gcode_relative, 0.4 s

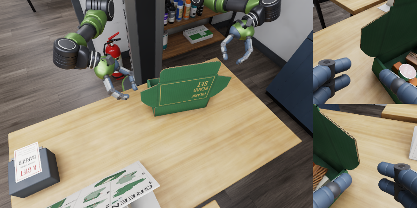R 586 -229 1007, 66 51 -55, 61 -80 0, 32, tips 0 -25 145, 12 24 146, -12 24 146. L 560 195 1036, 66 -52 -54, -62 -78 0, 35, tips 0 27 145, 12 -25 147, -12 -25 147. Base. Camera 1004 -257 1517, -54 17 -82, 28 96 1

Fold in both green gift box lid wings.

T1 G91 G1 X14.5 Y43.6 Z2.0 A-0.1 B0.3 C1.7 S31.8
T2 G91 G1 X56.8 Y-43.4 Z-16.7 A0.8 B1.0 C-8.2 S31.3
T2 M100 (thumb) 0.0 1.3 0.1
T2 M100 (index) 0.0 -0.6 0.1
T2 M100 (middle) 0.0 -0.6 0.1
